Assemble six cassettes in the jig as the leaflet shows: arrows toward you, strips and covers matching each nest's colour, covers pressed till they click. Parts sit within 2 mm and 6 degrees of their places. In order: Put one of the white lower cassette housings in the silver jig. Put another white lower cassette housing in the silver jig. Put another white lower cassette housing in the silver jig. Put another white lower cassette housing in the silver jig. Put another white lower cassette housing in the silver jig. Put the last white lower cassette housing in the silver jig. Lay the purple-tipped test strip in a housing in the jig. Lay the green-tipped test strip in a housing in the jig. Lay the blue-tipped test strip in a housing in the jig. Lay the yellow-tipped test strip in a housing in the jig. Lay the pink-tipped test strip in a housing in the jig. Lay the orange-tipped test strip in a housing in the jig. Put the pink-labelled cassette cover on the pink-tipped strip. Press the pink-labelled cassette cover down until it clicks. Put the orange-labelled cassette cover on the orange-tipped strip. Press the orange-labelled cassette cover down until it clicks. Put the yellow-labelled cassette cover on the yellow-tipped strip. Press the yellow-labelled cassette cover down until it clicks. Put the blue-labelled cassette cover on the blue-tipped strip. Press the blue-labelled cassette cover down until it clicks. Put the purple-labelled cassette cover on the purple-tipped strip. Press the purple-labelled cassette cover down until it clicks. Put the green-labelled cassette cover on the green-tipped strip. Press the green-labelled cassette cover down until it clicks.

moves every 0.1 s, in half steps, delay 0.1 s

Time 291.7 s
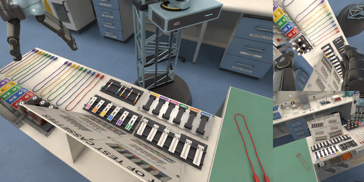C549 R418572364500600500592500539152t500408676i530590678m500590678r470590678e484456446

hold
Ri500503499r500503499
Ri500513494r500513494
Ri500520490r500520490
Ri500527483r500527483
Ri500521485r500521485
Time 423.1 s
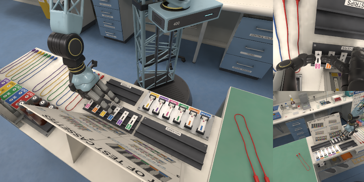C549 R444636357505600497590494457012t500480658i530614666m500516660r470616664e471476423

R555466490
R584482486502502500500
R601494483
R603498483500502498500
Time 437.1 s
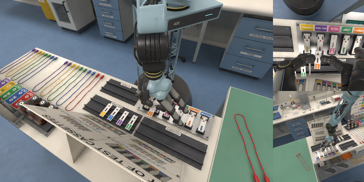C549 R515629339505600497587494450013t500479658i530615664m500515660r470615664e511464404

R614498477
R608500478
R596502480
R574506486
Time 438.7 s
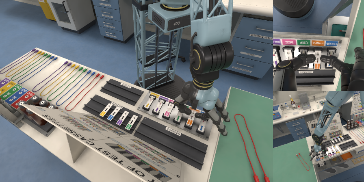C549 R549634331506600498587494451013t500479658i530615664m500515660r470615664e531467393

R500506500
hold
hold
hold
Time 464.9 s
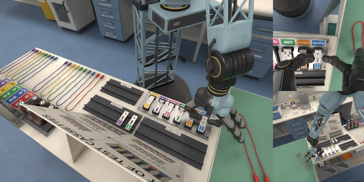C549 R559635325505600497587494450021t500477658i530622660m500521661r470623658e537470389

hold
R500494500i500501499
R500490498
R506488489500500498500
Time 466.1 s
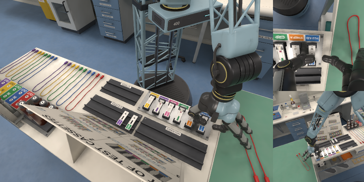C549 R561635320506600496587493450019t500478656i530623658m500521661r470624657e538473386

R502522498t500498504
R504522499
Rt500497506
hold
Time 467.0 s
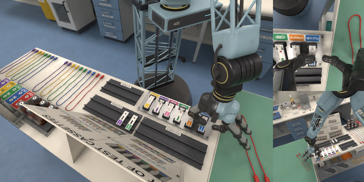C549 R561636320505600497587494450019t500479655i530623658m500521661r470624657e539473386

R504516499t500494509
R504508499
R502500498t500494508
R500490500t500494507
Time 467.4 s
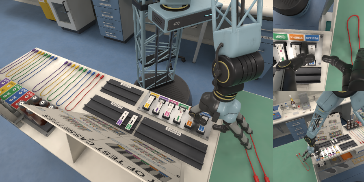C549 R562635320505600497587494450020t500477659i530623658m500521661r470624657e539472387

R485478505t500495505
R464468509t500496502
R432474513t500501496
R405488516t500504494
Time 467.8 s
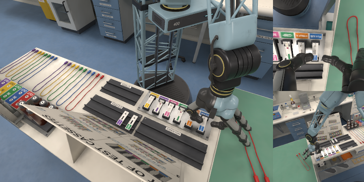C549 R557630321506600496587493451025t500473664i530623658m500521661r470624657e536469390

R392500520
R390500521t500502497
R390500521
R390500521502500502500
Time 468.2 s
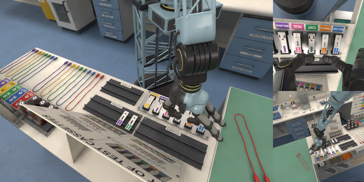C549 R535629325507600496587492451021t500477659i530623658m500521661r470624657e523467395

R390500521
R392500522
R390500521
R390500521
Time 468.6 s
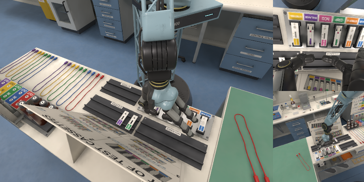C549 R512629329506600497587493451021t500477658i530623658m500521661r470624657e511467400

R392500520
R394502520
R405504518502502502500
R420508515e456512516
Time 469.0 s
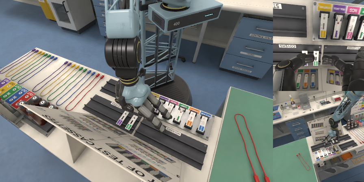C549 R490629334506600497587493451021t500477658i530623658m500521661r470624657e498469406

R447514510e466514508
R472518507e480512500
R491514502e495508495
Re500502498
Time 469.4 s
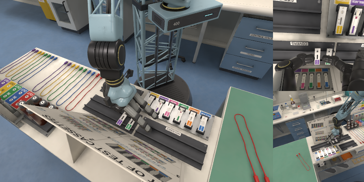C549 R481632335506600497586494450021t500477658i530623658m500521661r470624657e491472407

hold
hold
hold
R500510500
R500518500
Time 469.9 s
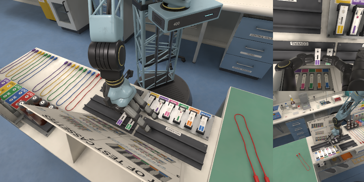C549 R481632335505600497586494450021t500477658i530623658m500521661r470624657e491472407

R500522500
R500518500
R502512500
R502508500
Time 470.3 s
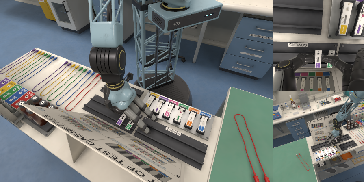C549 R480636336505600497586494450021t500477658i530623658m500521661r470624657e490474405

hold
hold
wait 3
Rt500503500m500496499
Rt500504500m500494499
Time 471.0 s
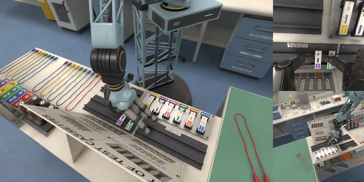C549 R481637336505600497586494450020t500477658i530623658m500521661r470624657e490475405

Rt500504500
R500502500t500504500m500495500
Rt500499500m500500501
Ri500499500m500498499r500498502
Ri500498501m500498498r500495504
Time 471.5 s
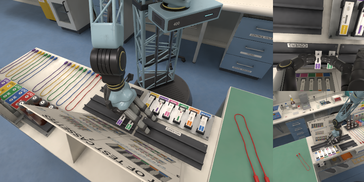C549 R481637336505600497586494450012t500480658i530623658m500516661r470624657e490475405

Rt500501500i500498501m500497498r500494505
Ri500501499r500494505
Rm500498499
Ri500504497r500497502
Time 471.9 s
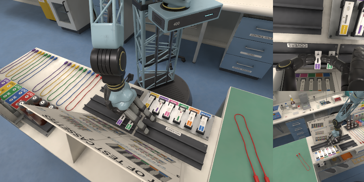C549 R481637336505600497586494450012t500480657i530616664m500516660r470619662e490475404

hold
hold
R500500500
R500498500
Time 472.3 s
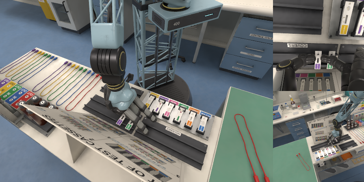C549 R481637336505600497586494450012t500480657i530619662m500516660r470615664e490475404

R500492500
R502484500
R510472502
R523462507
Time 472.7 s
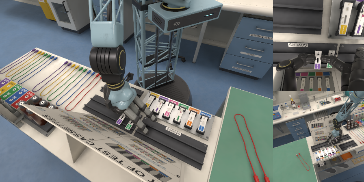C549 R481636336505600497586494450012t500480658i530620662m500516660r470615664e490474405

R550468518
R574480527
R592492530500498500500
R596498531
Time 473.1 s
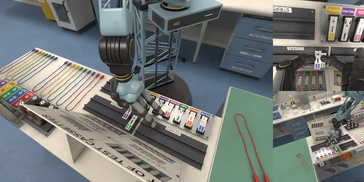C549 R490630339505600497586494450012t500480658i530620662m500516660r470615664e497468408

R594500532
R590500532
R578502527
R565504521
